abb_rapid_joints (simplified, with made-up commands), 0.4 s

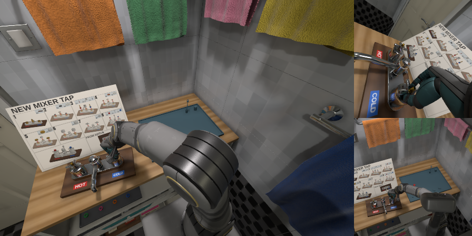R joints -94 7 -70 121 40 24 -44, 425 221 96, -1 3 -100, 79 61 1, 9, tips 13 24 104, 13 54 105, 6 38 53. Torso joints 467. Base. Camera 13 123 623, 65 -32 -69, -45 -90 0
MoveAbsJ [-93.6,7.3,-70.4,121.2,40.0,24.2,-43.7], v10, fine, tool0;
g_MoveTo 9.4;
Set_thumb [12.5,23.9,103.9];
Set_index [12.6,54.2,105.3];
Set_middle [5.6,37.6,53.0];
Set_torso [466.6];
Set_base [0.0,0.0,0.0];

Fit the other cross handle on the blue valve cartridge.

MoveAbsJ [-102.4,-3.6,-76.1,118.6,9.2,26.0,-16.2], v150, fine, tool0;
g_MoveTo 15.2;
Set_thumb [12.5,19.4,104.0];
Set_index [12.5,58.5,105.4];
Set_middle [5.6,37.7,52.9];
Set_base [0.0,0.1,0.0];
